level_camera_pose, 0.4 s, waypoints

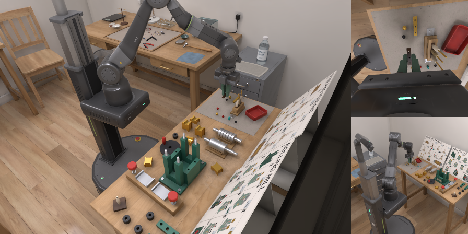R 198 677 967, 0 100 0, 78 0 -62, 10. Base. Camera 753, -5 64 77, 100 7 0
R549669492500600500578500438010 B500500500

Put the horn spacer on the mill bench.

R547682494500600500578500438000 B501500500
